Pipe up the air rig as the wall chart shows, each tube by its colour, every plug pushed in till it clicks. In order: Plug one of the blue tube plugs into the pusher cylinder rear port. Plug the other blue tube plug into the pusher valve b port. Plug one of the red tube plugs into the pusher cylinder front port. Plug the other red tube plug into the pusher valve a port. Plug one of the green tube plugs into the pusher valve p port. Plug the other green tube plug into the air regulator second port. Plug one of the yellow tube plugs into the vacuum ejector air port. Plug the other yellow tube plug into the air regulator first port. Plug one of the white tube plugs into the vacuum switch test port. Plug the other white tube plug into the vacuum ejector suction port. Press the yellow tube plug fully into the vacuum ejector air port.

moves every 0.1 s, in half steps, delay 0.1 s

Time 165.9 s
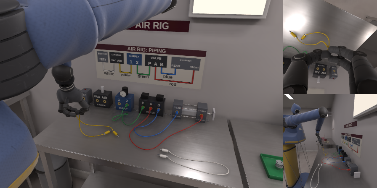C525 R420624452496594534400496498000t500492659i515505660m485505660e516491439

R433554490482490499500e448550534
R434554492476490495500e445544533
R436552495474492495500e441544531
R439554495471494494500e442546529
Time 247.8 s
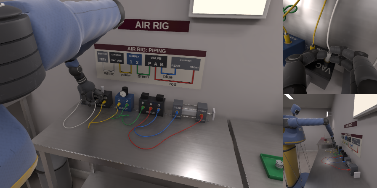C525 R428648528533593517406532509004t500482658i515508660m485509659e469508459

R499498496
R499498496
hold
hold
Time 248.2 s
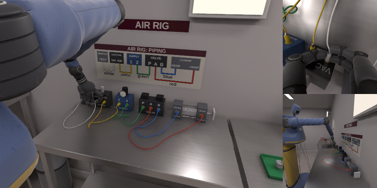C525 R428648528533593516406532510004t500482658i515508660m485509660e469506459

hold
Rt500515492i500488493m500489494
Rt500507496i500498497m500498497
Rt500498500i500510499m500508500
Rt500495501i500513500m500512500
Rt500494501i500513500m500512500
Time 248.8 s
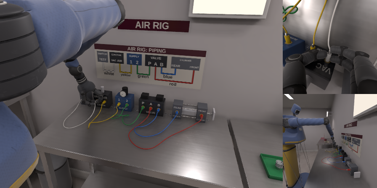C525 R428648528533593516406532509007t500482658i515511660m485512659e469506459

Rm500507501
Rt500499500i500503500
hold
R496492495i500499500m500499500
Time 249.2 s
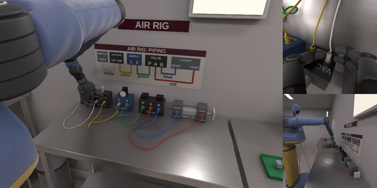C525 R428648528533593516406532509024t500476659i515523660m485522660e469506459

R497480492
R495462484
R494446472
R493444458505500506500
